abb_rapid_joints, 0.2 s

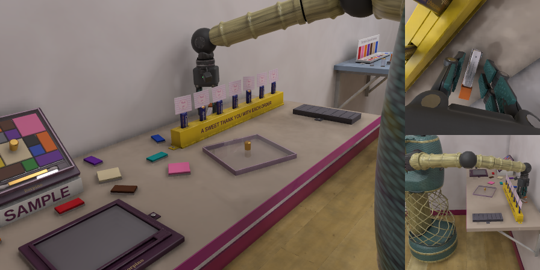R joints 101 9 64 62 -67 -75 -97, 921 39 44, -3 -1 -100, 60 80 -2, 38. Torso joints 564. Base. Camera -159 508 388, 87 -35 -35, -40 -92 -5
MoveAbsJ [100.9,9.4,63.5,61.6,-67.3,-75.4,-96.5], vmax, fine, tool0;
g_MoveTo 38.3;
Set_torso [563.6];
Set_base [0.0,0.0,0.0];

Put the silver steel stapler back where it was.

MoveAbsJ [103.9,10.3,64.3,63.5,-65.9,-77.7,-95.9], vmax, fine, tool0;
Set_torso [564.5];
